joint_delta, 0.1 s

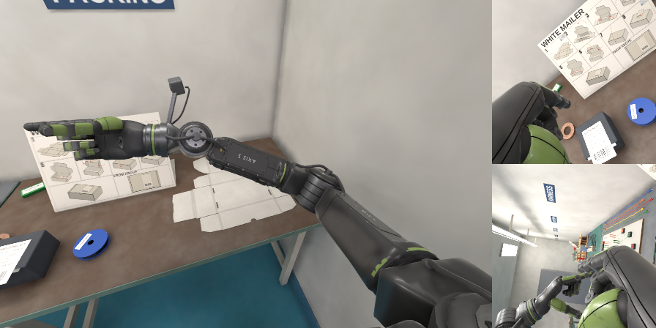R joints 68 13 -59 95 -64 21 -104, 431 183 1289, -49 77 42, 75 61 -25, 72, tips 15 -12 123, 16 105 124, 6 44 74, -10 40 66, -22 39 60. L joints 17 107 13 109 102 -77 23, 391 416 1222, 0 0 -100, -100 0 0, 72, tips 15 12 123, 16 -105 124, 6 -44 74, -10 -40 66, -22 -39 60. Torso joints 449. Base. Head -18 40. Camera 103 -24 1428, 73 -24 -64, -31 -95 0

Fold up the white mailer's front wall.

R427483551505573337492501t500500500i500500500m500500500r500500500l500500500 L500500500500500500500499t500500500i500500500m500500501r500500500l501500500 B500500500
